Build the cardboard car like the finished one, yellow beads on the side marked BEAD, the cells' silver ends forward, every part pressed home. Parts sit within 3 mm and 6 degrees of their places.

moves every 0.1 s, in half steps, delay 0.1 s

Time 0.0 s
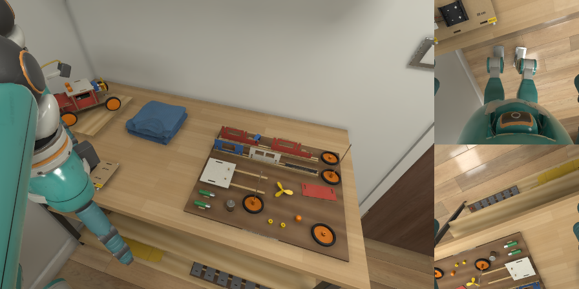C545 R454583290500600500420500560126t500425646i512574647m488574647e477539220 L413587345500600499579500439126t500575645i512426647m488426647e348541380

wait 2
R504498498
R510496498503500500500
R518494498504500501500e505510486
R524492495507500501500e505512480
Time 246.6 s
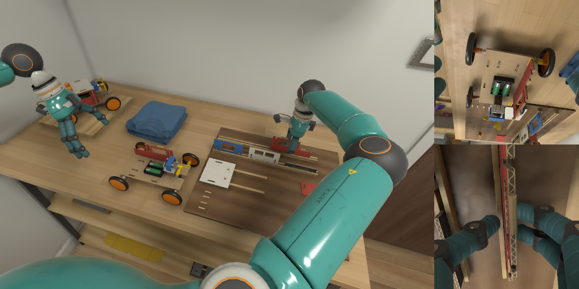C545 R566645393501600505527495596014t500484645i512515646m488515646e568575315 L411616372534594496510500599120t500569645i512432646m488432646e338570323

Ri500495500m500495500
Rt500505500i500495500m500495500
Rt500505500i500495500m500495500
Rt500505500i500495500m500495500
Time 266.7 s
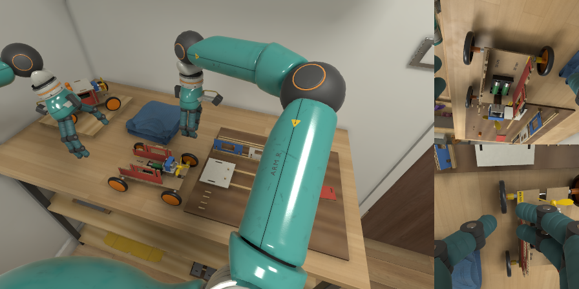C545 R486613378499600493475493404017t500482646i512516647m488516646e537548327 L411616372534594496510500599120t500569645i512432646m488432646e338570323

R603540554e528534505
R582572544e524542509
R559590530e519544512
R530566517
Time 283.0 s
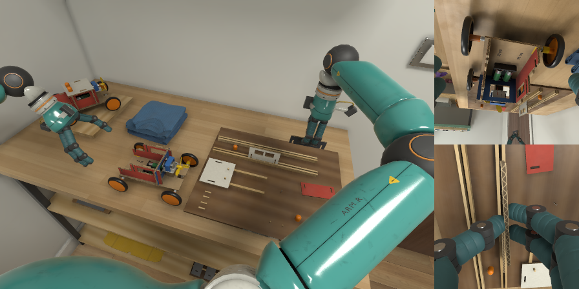C545 R567614374498600494479494402000t500492644i512507646m488507646e572561303 L412623371557582494509501600120t500569645i512432646m488432646e330577317

R384484499500462500500
R380496497499462499500e471480525
R380500497499462501500e464478532
R380500497499460501500e462480533
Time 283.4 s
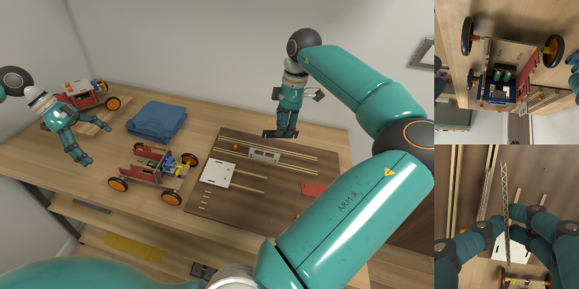C545 R543609374501600494506494400000t500492644i512507646m488507646e567556307 L412623371557582494509501600120t500569645i512432646m488432646e330577317

R380500497500460500500
R378500499500462500500
R378500499500462503500
R380500497500460503500
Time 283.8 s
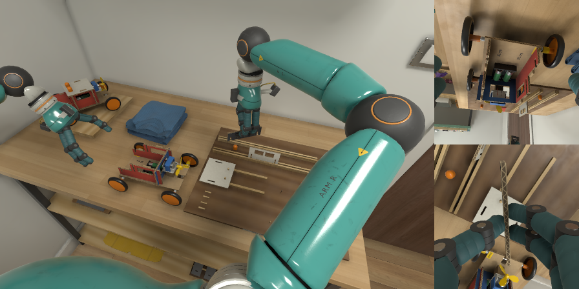C545 R516609373503600494534493406000t500492644i512507646m488507646e558552315 L412623371557582494509501600120t500569645i512432646m488432646e330577317

R381500496500460500500e432484541
R380500497500460500500e422484540
R378500499501462501500e418490538 Le499494499
R380502497500462500500e416498537
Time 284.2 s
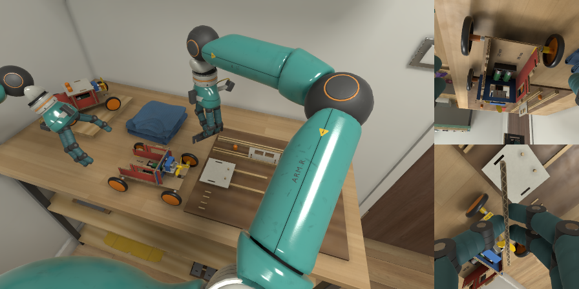C545 R490609372504600495561493421000t500492644i512507646m488507646e543550324 L412623371557582494509501600120t500569645i512432646m488432646e330577317

R380498497500460500500e409498533
R380500497499460501500e405502529
R380500497500462503500
R380502497501462501500
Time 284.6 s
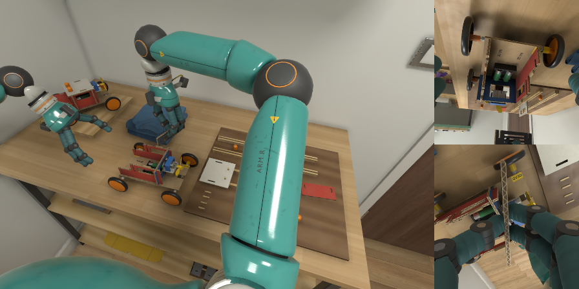C545 R464609372506600495581493442000t500492644i512507646m488507646e523549332 L412623371557582494509501600120t500569645i512432646m488432646e330576317

R382508497501462501500
R389528496500464500500
R404552498500468500500
R441584499501480501500
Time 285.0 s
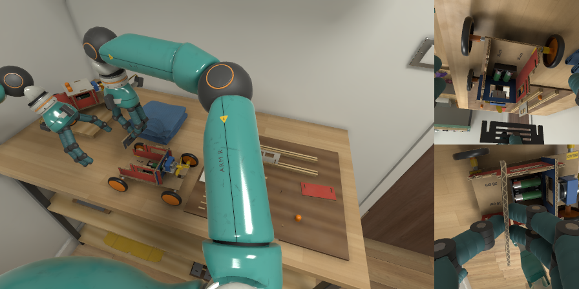C545 R438611371506600497594493468000t500492644i512507646m488507646e500554336 L412623371557582494509501600120t500569645i512432646m488432646e330576317

R477600501
R500570500e503524511
R503524500
hold
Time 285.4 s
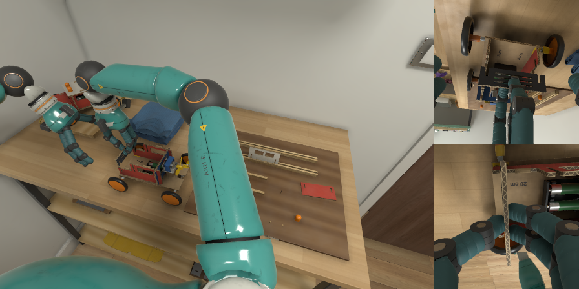C545 R431629371506600498597493476000t500492644i512507646m488507646e494562338 L412623371557582494509501600120t500569645i512432646m488432646e330576317

hold
R499512499
R497524497499502501500
R500528497
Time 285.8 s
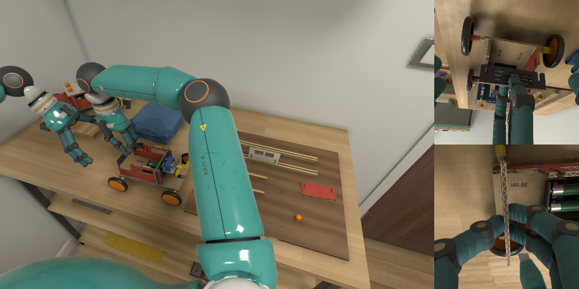C545 R430630370506600498597494476000t500492644i512507646m488507646e494562339 L412623371557582494509501600120t500569645i512432646m488432646e330576317

R501522499
R500512500
hold
hold
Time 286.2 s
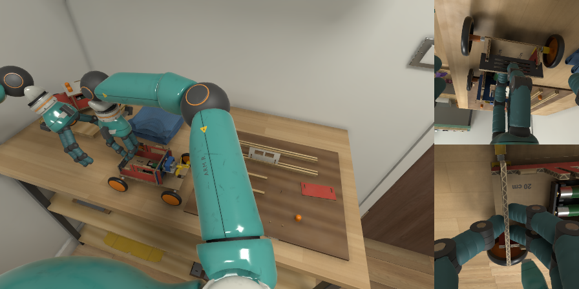C545 R430634370505600497597494475000t500492644i512507646m488507646e494565339 L412623371557582494509501600120t500569645i512432646m488432646e330576317

R500500500
R500502500
R500508500
R500516500
R500520500
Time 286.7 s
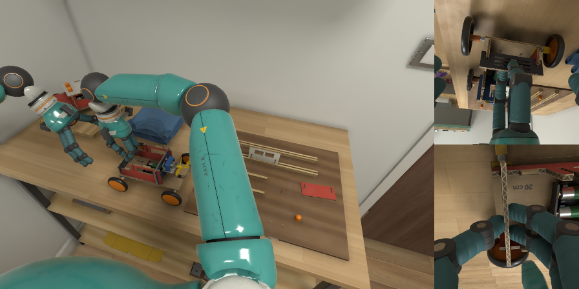C545 R430636370505600497597494475000t500492644i512507646m488507646e494565340 L412623371557582494509501600120t500569645i512432646m488432646e330576317

R500518500
R500512500
hold
R500500500
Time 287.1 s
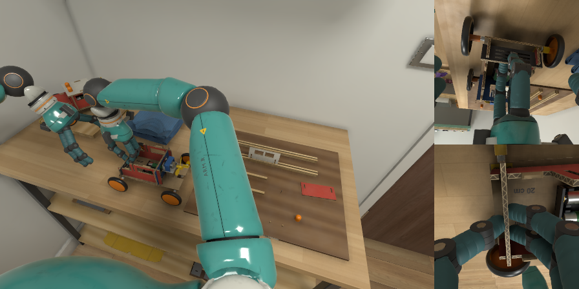C545 R430639370505600497597494475000t500492644i512507646m488507646e494567340 L412623371557582494509501600120t500569645i512432646m488432646e330576317

hold
R500500500
R500510500
R500518500
R500514500
Rm500487494
